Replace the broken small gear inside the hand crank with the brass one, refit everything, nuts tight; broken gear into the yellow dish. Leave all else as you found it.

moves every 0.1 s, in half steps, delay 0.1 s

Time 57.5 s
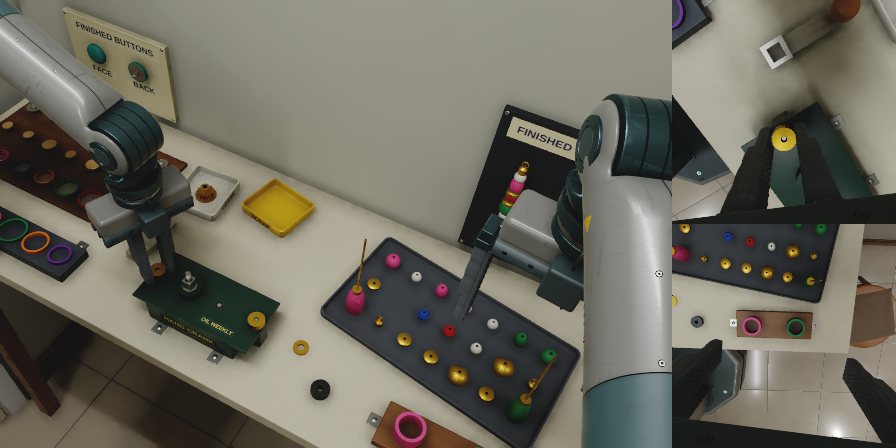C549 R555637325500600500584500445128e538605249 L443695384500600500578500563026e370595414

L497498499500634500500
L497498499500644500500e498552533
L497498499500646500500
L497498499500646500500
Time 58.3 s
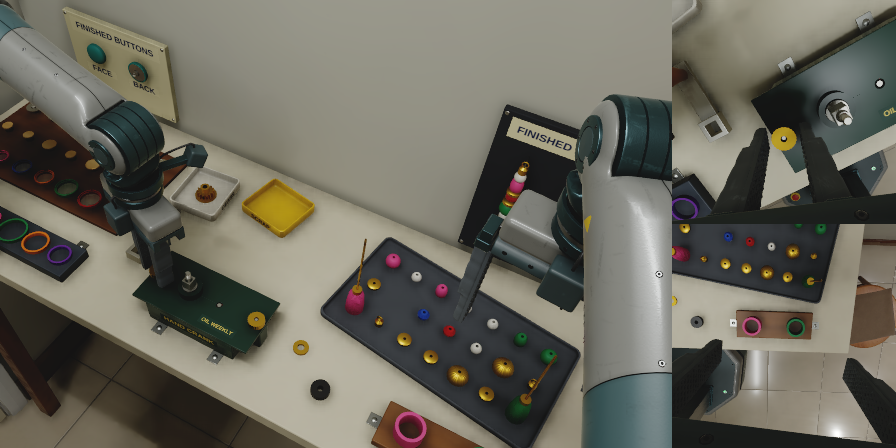C549 R555637325500600500584500445128e538605249 L443695384500600500567500426032e369610423

L497500499501646497500
L497500499502646499500
L497500499500644500500e508538512
L499498498500644500500
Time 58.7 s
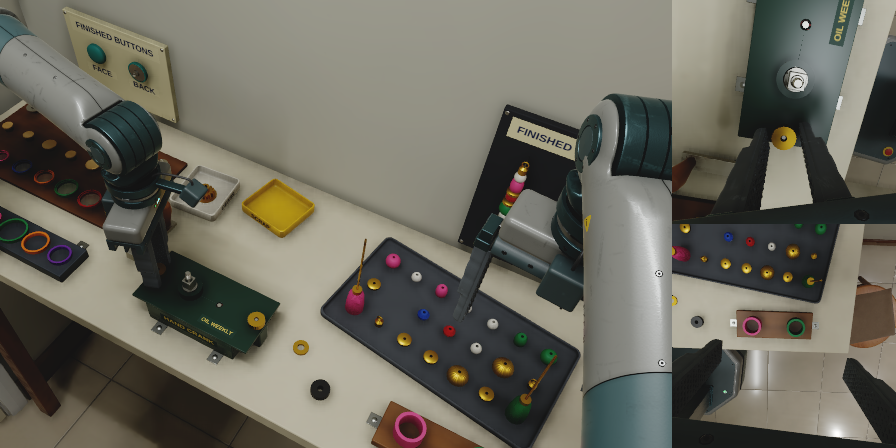C549 R554637325500600500584500445128e538605249 L443695384500600499476500403032e369618426

L497498499502644499500
L497498499502646499500
L497500499502646499500e504534509
L497500499500646500500
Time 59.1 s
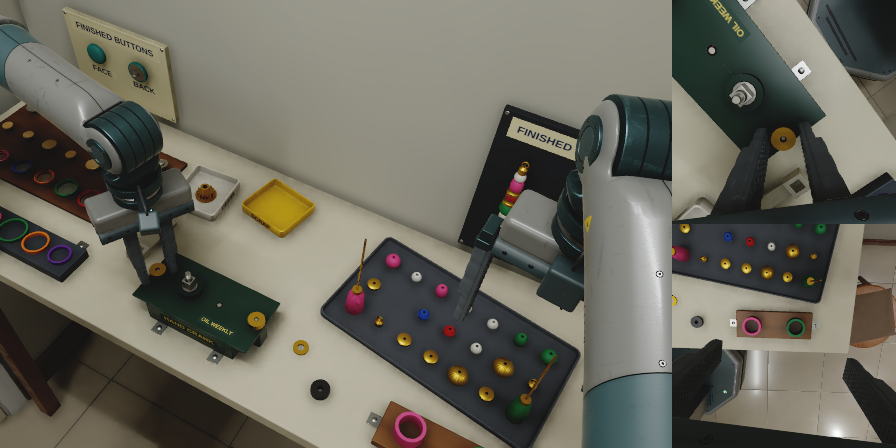C549 R555637325500600500584500445128e538605249 L443695384500600500416500446032e370624428

L497500499500644500500
L499498498500644500500e507534507
L497498499501644497500
L497498499501646497500
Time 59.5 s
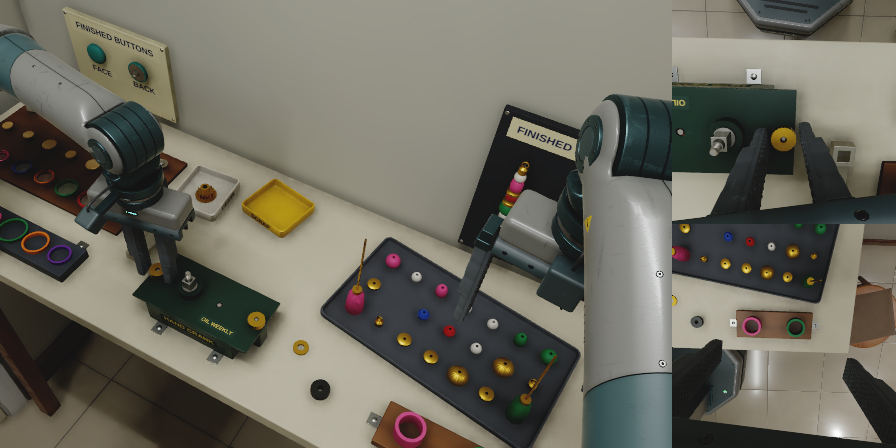C549 R555637325500600500584500445128e538605249 L443695384500600499408500539032e371630429

L497500499502646499500e503528505
L497500499500638500500
L499498498500596500500
L497498499500550500500
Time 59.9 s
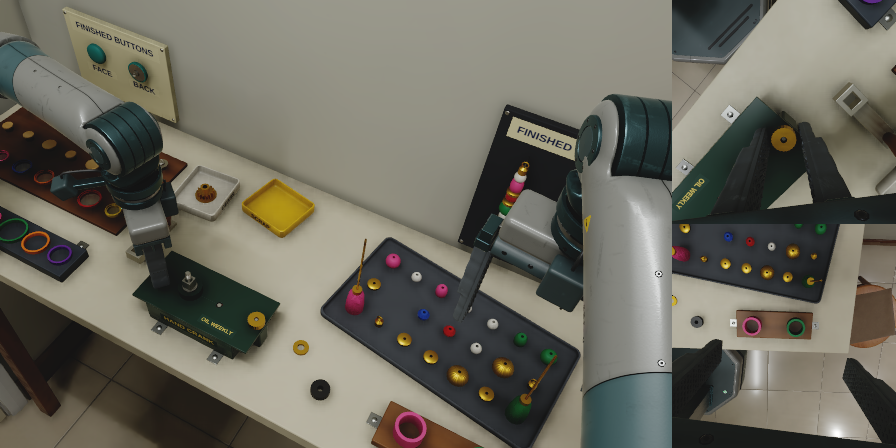C549 R555637325500600500584500445128e538605249 L443695384500600500469500595032e372635430

L497498499
hold
hold
L497498499500450500468
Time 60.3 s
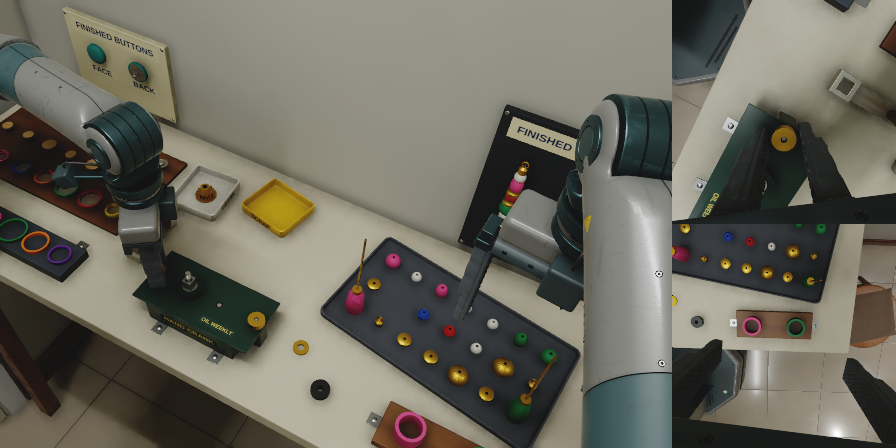C549 R555637325500600500584500445128e538605249 L443695384500600500481500598032e372636430

L497498499500402500500
L497498499500366500500e493472497
L497498499500358500500
L497498499500356500500
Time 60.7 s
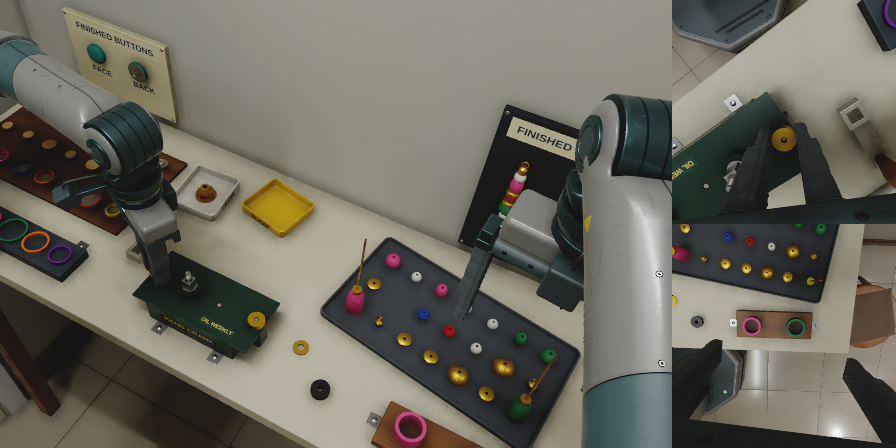C549 R555637325500600500584500445128e538605249 L443695384500600500433500574024e372634430

L497498499500354500500e497472495
L497498499500354500500
L497498499500354500500e497466492
L497498499498354501500
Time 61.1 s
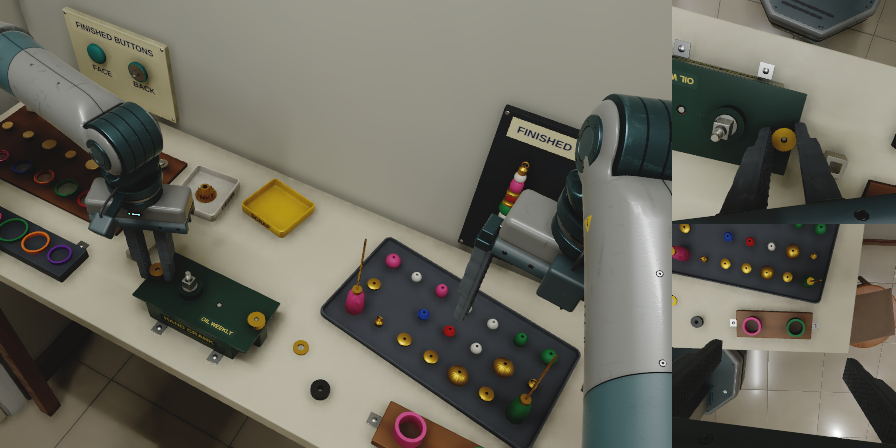C549 R555637325500600500584500445128e538605249 L443695384500600500400500496024e371628429

L497498499498354501500
L497498499498356501500e496466491
L497498499500356500500
L497498499500354500500
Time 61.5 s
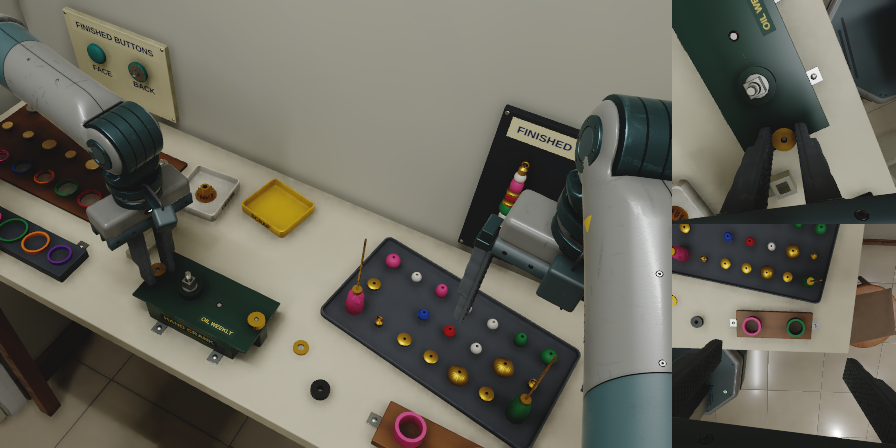C549 R555637325500600500584500445128e538605249 L443695384500600500438500421024e370623427

L497498499498354501500e498464487
L497498499498354501500
L497498499498356501500
L496498498498354501500e500460483
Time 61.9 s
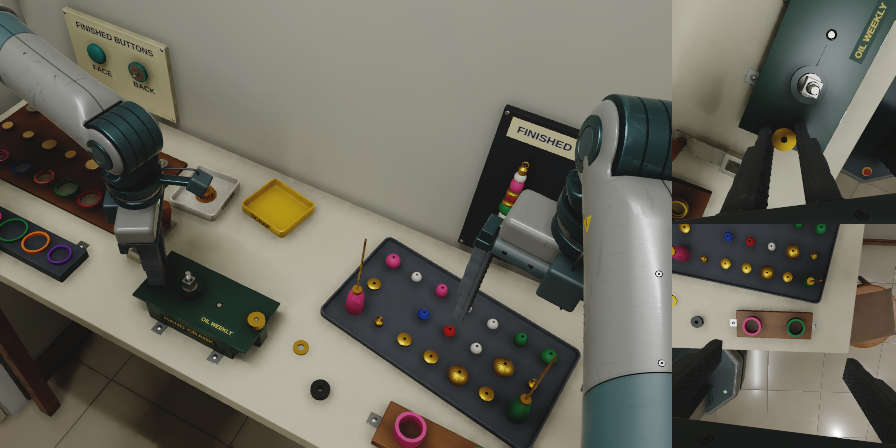C549 R555637325500600500584500445128e538605249 L443695384500600500520500402024e369615425

L496498498498354501500
L496498498498354501500
L496498498498356501500e503456479
L496498498500356500500
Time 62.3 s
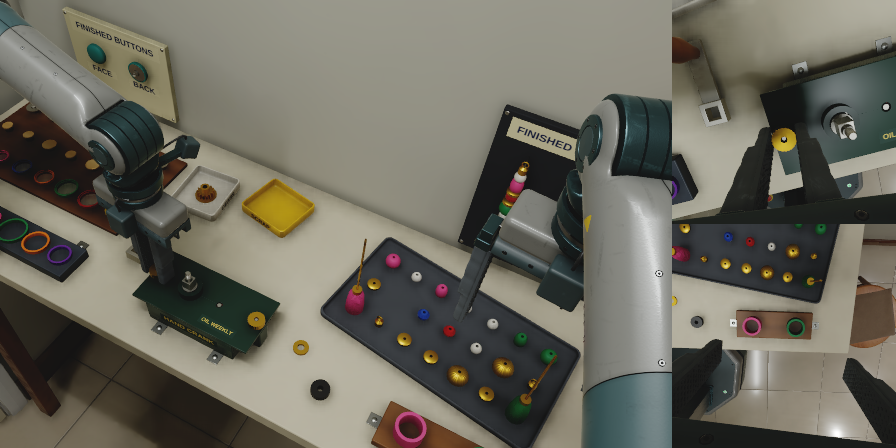C549 R555637325500600500584500445128e538605249 L443695384500600500582500443024e369608422

L496498498500356500500
L496498498500354500500e506454469
L496498498500362500500
L497498499500402500500
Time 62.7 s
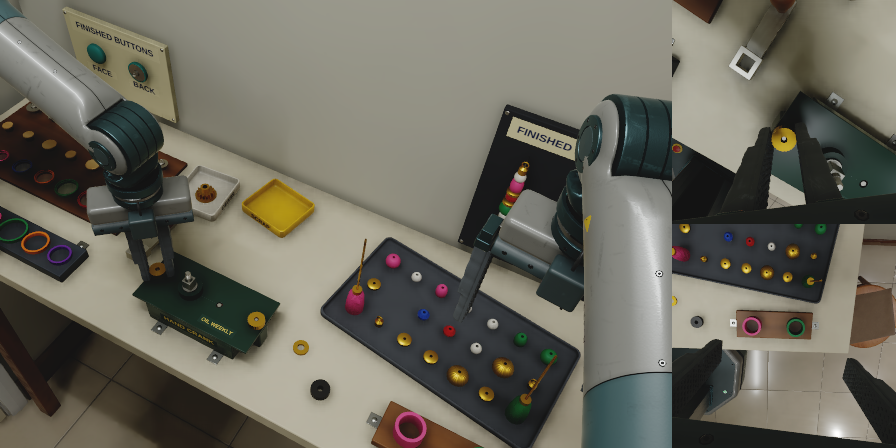C549 R555637325500600500584500445128e538605249 L443695384500600500593500536024e370600417

hold
hold
hold
hold
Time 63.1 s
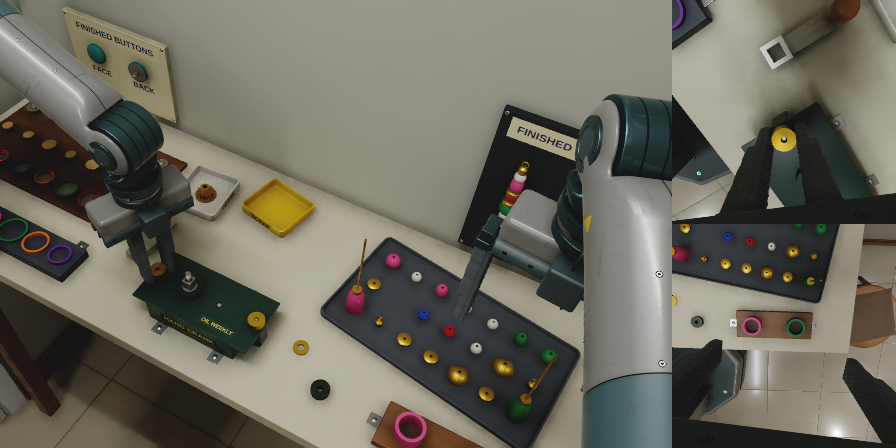C549 R555637325500600500584500445128e538605249 L443695384500600500577500564024e370595414

L497498499500548500510
L497498499500596500509e500536524
L497498499500634500500
L497500499500642500500
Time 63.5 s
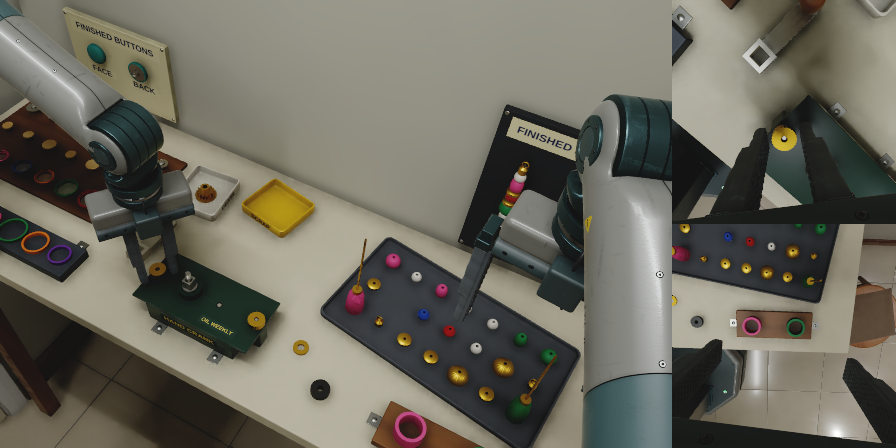C549 R555637325500600500584500445128e538605249 L443695384500600500589500545033e370598416

L499500498500644500500e500552529
L499498498500644500500
L497498499500646500500e501548523
L496498498500646500500
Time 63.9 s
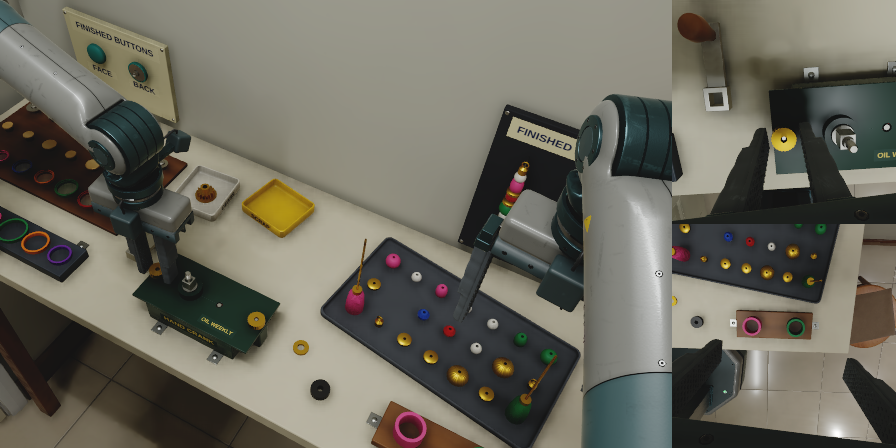C549 R555637325500600500584500445128e538605249 L443695384500600500592500462033e369606421

L497500499500646500500e502544521
L497498499500644500500
L497498499500644500500
L497500499500644500500e503542515
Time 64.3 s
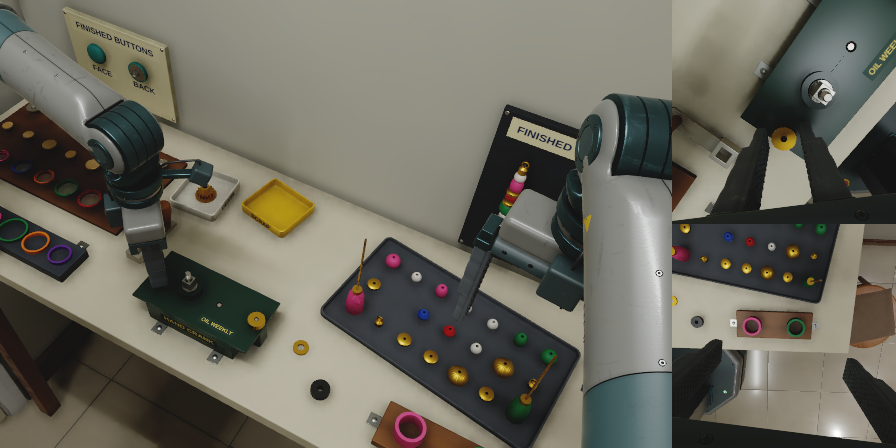C549 R555637325500600500584500445128e538605249 L443695384500600500520500402033e369614425

L497500499501646497500
L497498499501646497500
L497498499501646497500e504534509
L497498499500644500500
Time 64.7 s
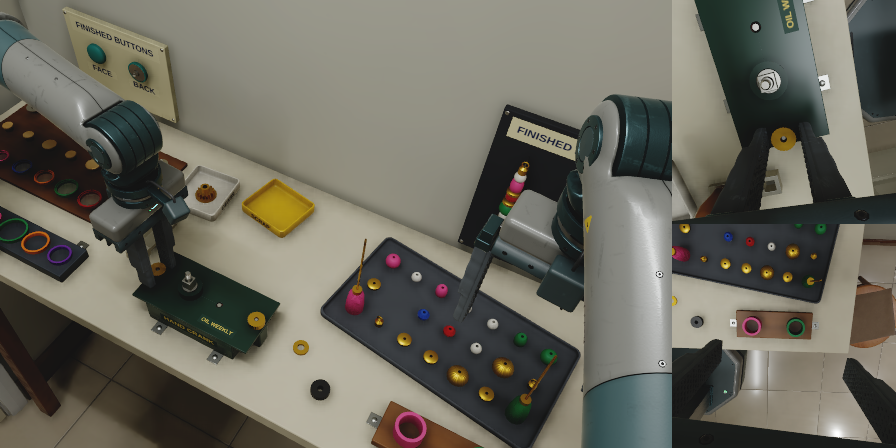C549 R555637325500600500584500445128e538605249 L443695384501600499438500422033e369622427

L497500499500644500500
L499498498502644499500
L497500499502646499500e507534507
L497498499502646499500
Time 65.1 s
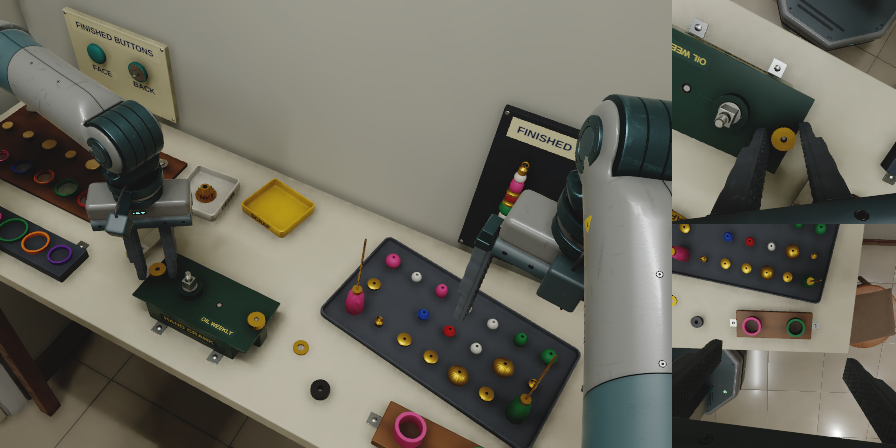C549 R555637325500600500584500445128e538605249 L443695384500600499400500497033e370627429

L497498499500646500500
L499500498500646500500e506532506
L497500499500644500500
L497500499501636497500
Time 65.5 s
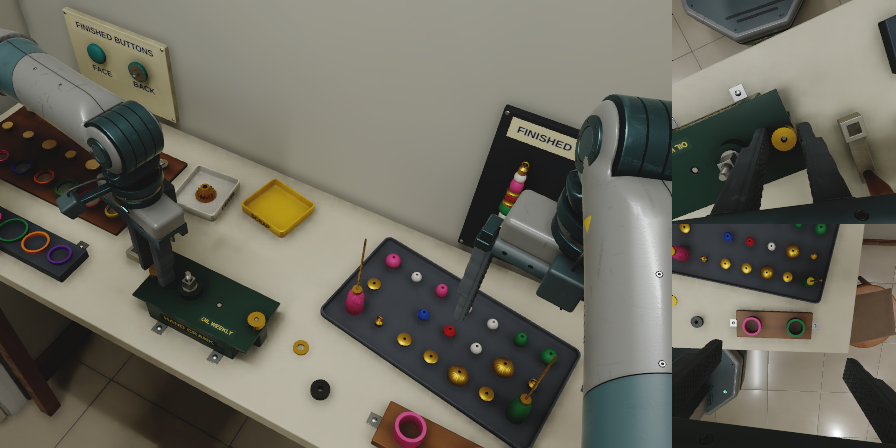C549 R555637325500600500584500445128e538605249 L443695384500600500433500575033e372633430

L497498499499596498500
L497498499500550500500
L497498499500516500500
hold
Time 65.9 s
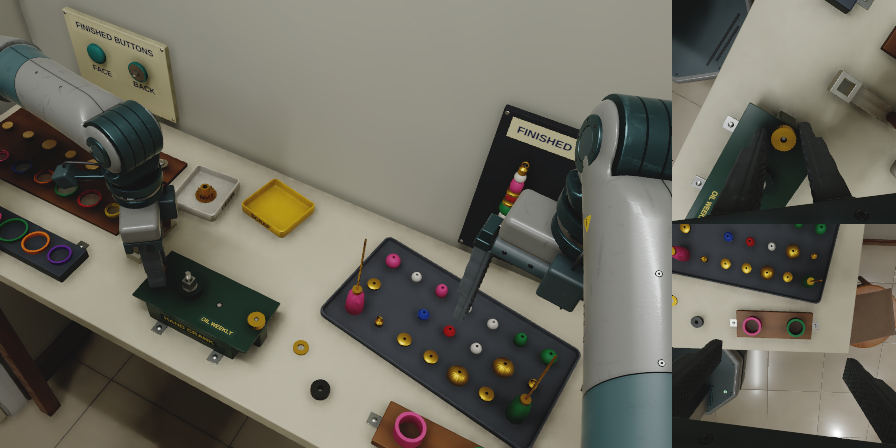C549 R554637325500600500584500445128e538605249 L443695384500600499480501598033e372637430

hold
L497498499500452500467e499486498
L497498499500404500500
L497498499500366500500
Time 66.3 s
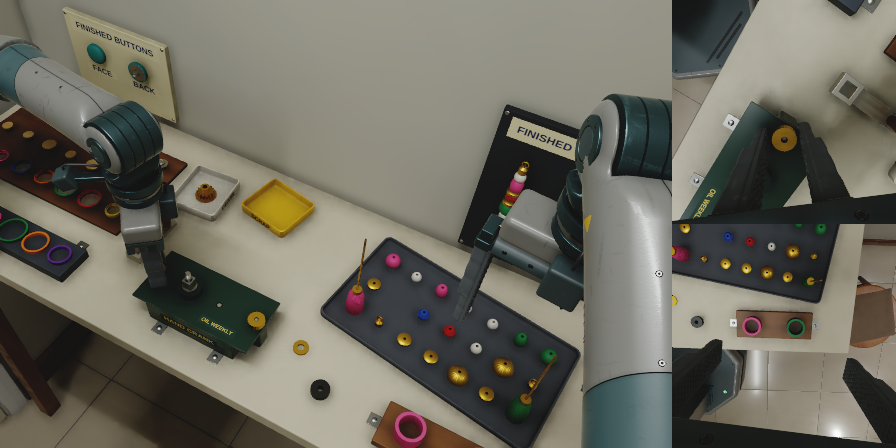C549 R555637325500600500584500445128e538605249 L443695384500600499468501595024e372636430

L497498499500356500500e498472494
L497498499500354500500
L497498499500354500500e497466492
L497498499500354500500
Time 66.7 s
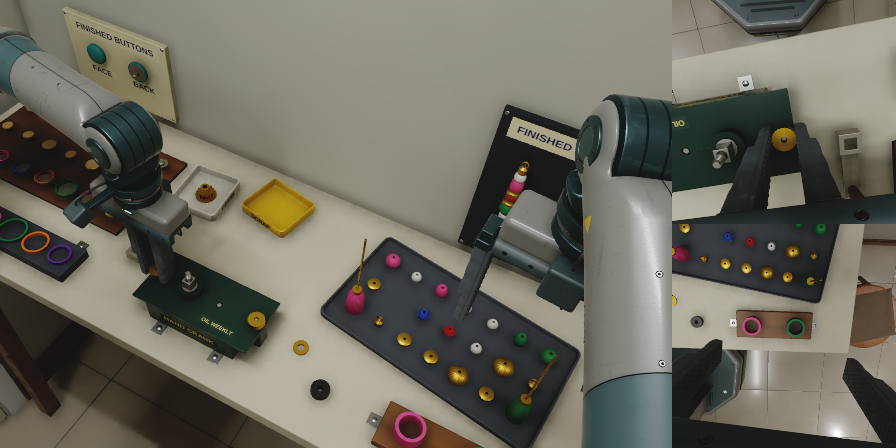C549 R555637325500600500584500445128e538605249 L443695384501600500408501539023e371631430

L497498499498354501500
L497498499498356501500e499468491
L497498499498356501500
L497498499498356501500
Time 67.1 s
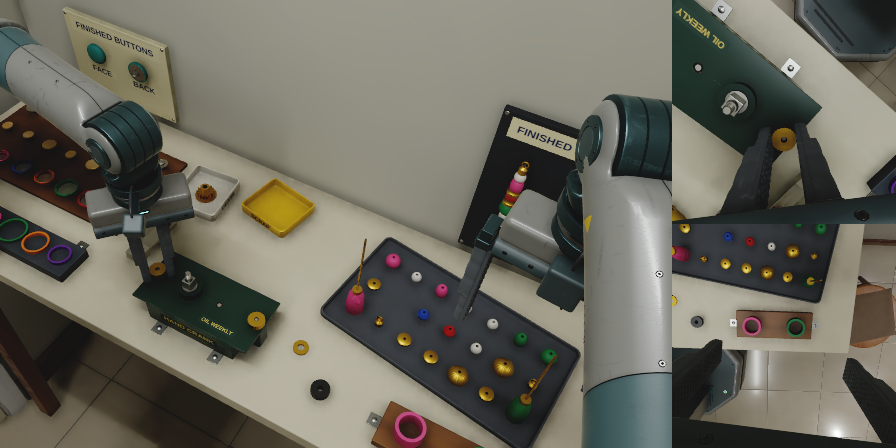C549 R555637325500600500584500445128e538605249 L443695384501600500407500464023e370626428

L497498499498354501500e499464488
L497498499498354501500
L497498499498354501500
L497498499498354501500e500462486
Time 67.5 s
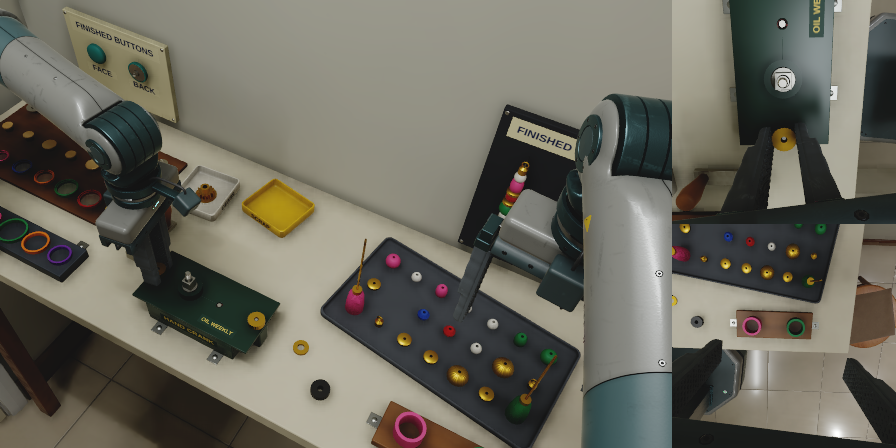C549 R555637325500600500584500445128e538605249 L443695384501600500477500403023e369619426

L497498499498354501500
L496498498498356501500
L496498498498356501500e502460482
L496498498498356501500
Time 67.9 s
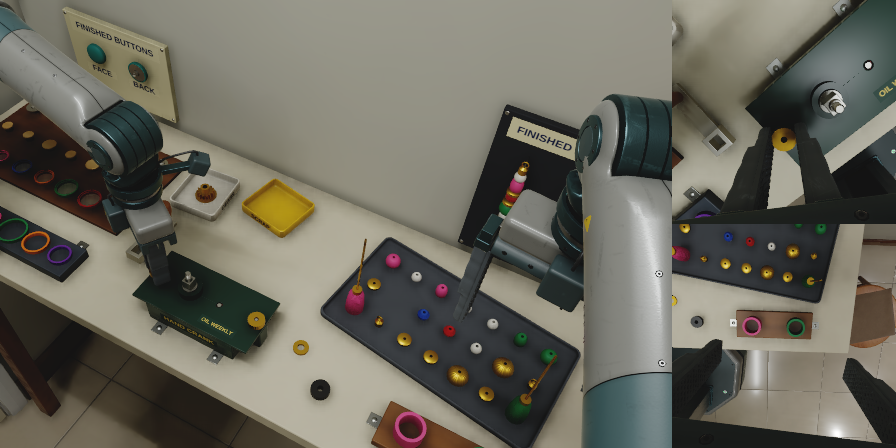C549 R555637325500600500584500445128e538605249 L443695384500600500560500420023e369612424

L496498498498354501500
L496498498498354501500e503456476
L496498498500354500500
L497498499500356500500
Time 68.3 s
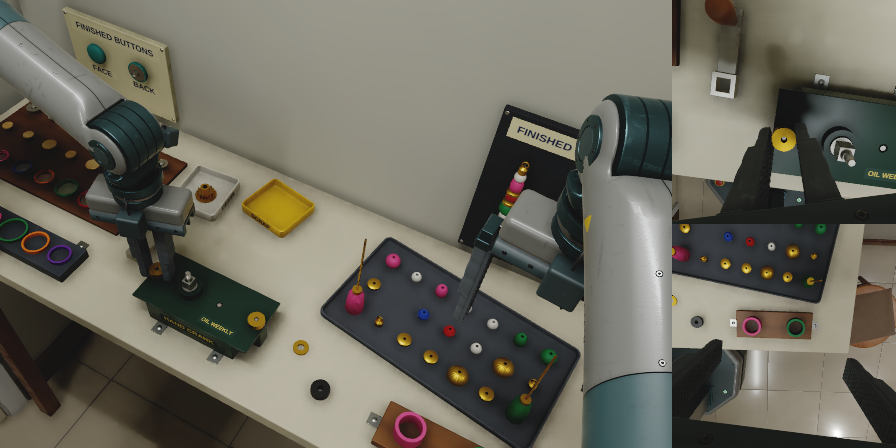C549 R555637325500600500584500445128e538605249 L443695384500600500600500494023e369604420

L497498499500364500500e506454469
L497498499500404500500
L497498499500448500500
hold
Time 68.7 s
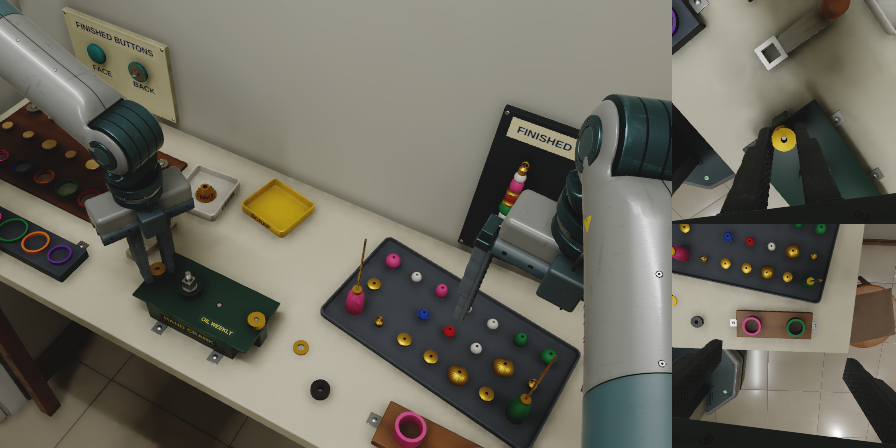C549 R555637325500600500584500445128e538605249 L443695384500600500579500561023e370596415

hold
hold
L497498499500548500510
L497498499500596500509
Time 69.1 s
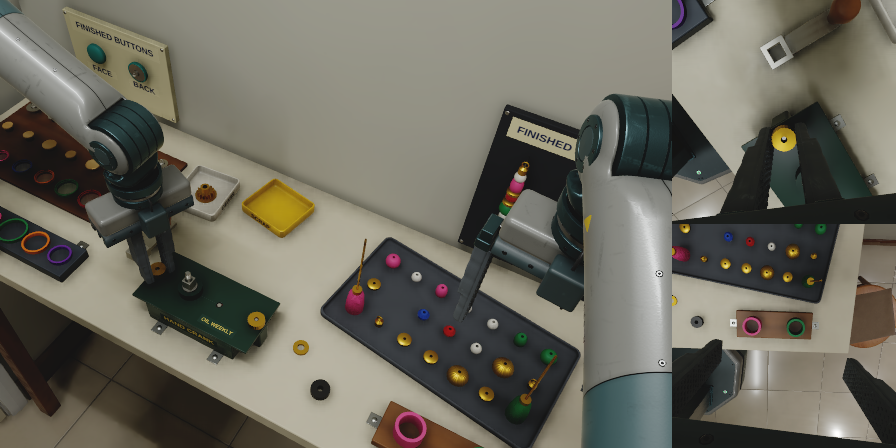C549 R555637325500600500584500445128e538605249 L443695384500600500577500564023e370595414

L497498499500634500500e498552533
L497500499500642500500
L497498499500644500500
L497498499500644500500e501550526
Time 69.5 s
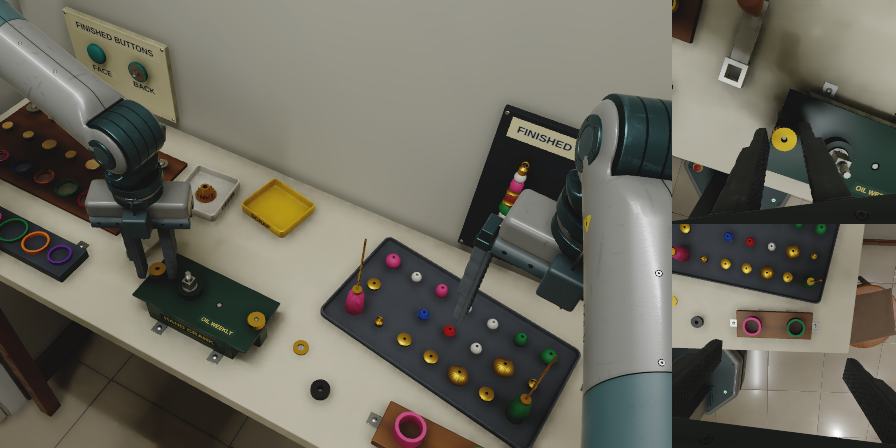C549 R555637325500600500584500445128e538605249 L443695384500600500600500493032e369602419

L497498499499644498500
L497500499499644498500e502544521
L497500499500644500500
L497498499502644499500
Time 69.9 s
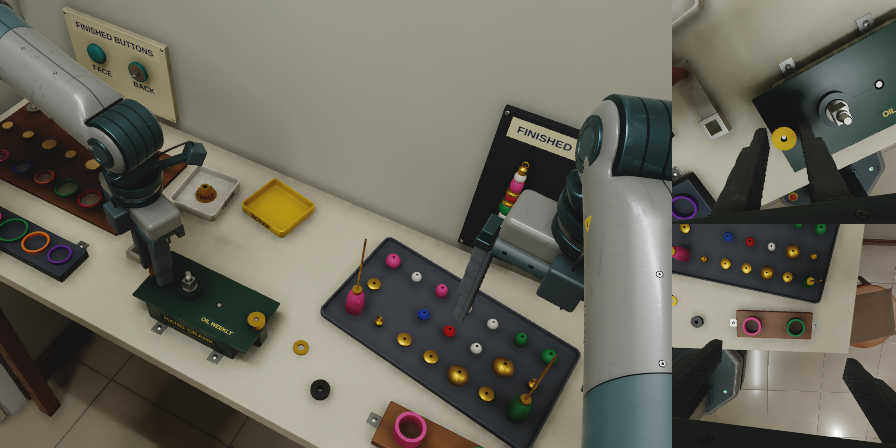C549 R555637325500600500584500445128e538605249 L443695384500600499560499420032e369611423

L499498498502642499500e506542515
L497500499502642499500
L497500499500644500500e503536512
L497500499500644500500
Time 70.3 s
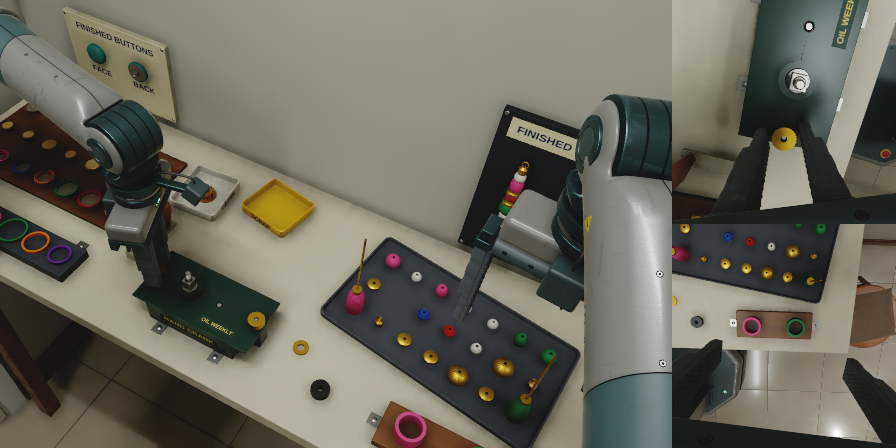C549 R555637325500600500584500445128e538605249 L443695384500600500489500401032e369618426

L499498498500644500500
L497498499502644499500e507538510
L497498499499644498500
L497498499499644498500e503532508
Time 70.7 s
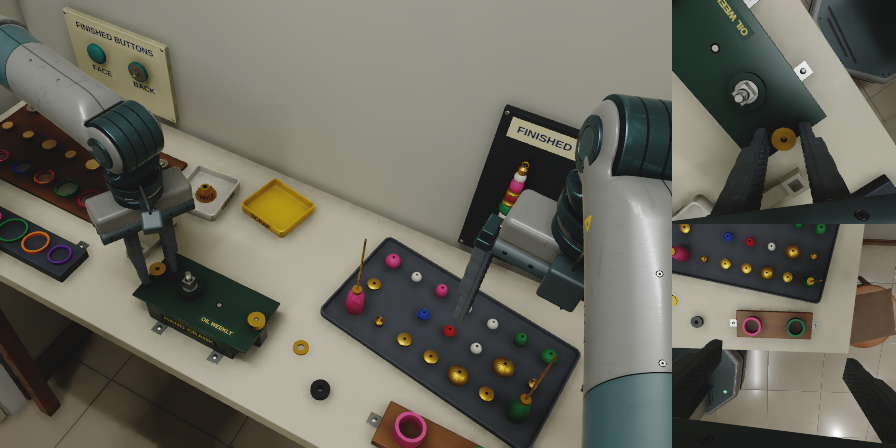C549 R555637325500600500584500445128e538605249 L443695384500600500412500453032e370624428

L497500499500644500500
L497500499502644499500
L499498498502644499500
L497498499501644497500e505528504
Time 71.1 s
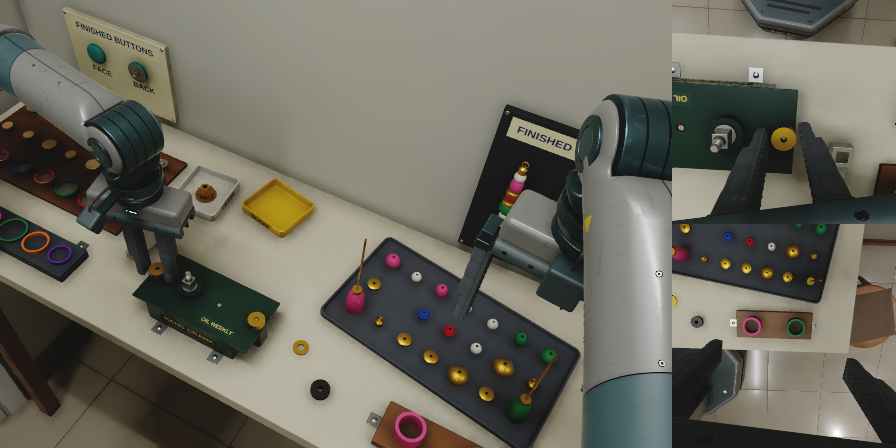C549 R555637325500600500584500445128e538605249 L443695384500600500407500536032e371630429

L497498499499642498500
L497498499500634500500
L497500499500596500500
hold
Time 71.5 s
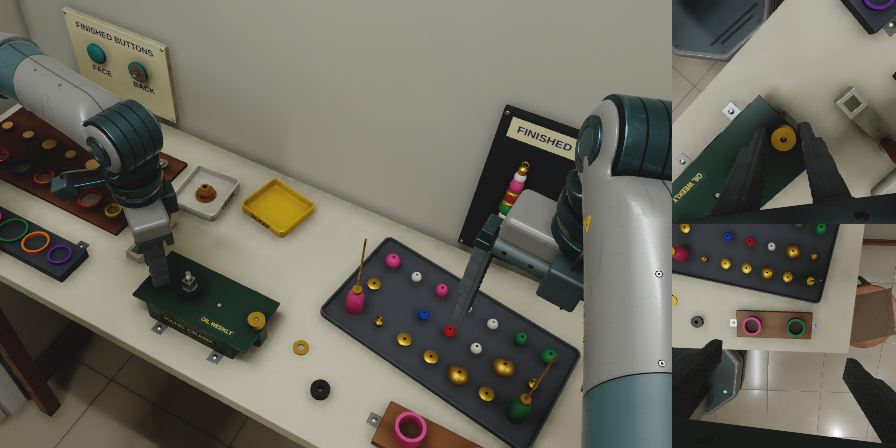C549 R554637325500600500584500445128e538605249 L443695384500600499463500593032e372635430

hold
hold
hold
L497498499500452500468
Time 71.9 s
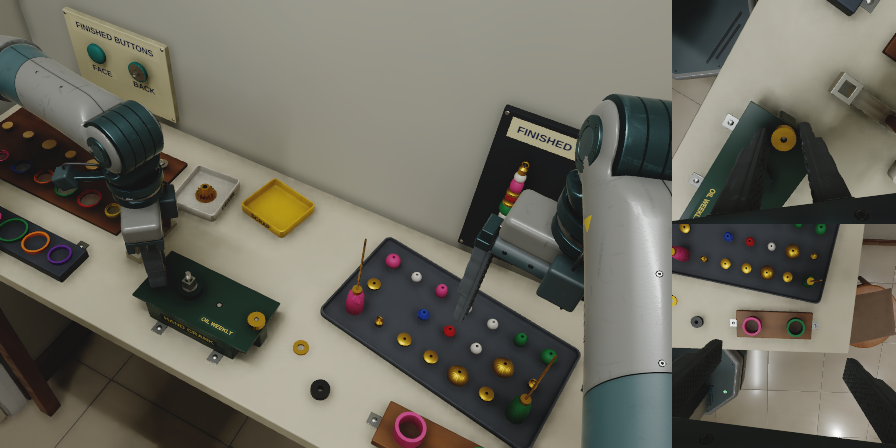C549 R555637325500600500584500445128e538605249 L443695384500600500476500597032e372637430

L497498499500406500500e496480498
L497498499500368500500
L497498499500358500500
L497498499500356500500e496466493
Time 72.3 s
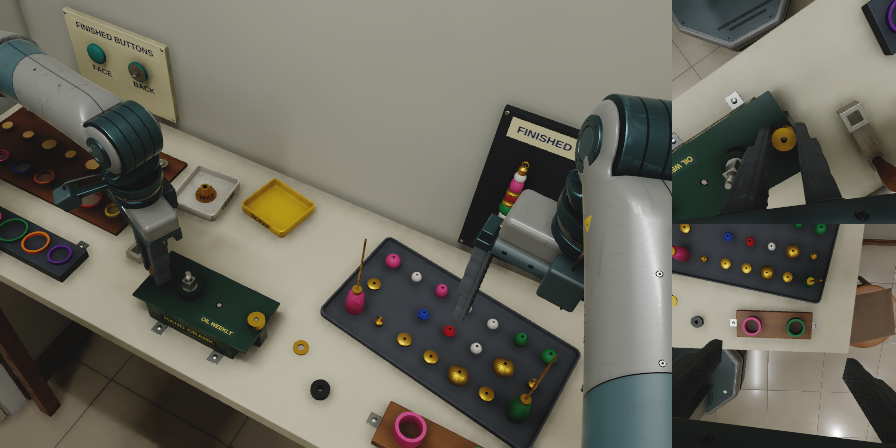C549 R555637325500600500584500445128e538605249 L443695384500600499430501571024e372634430

L497498499500356500500
L497496499500356500500
L497494499500356500500
L497494499498356501500e497466492
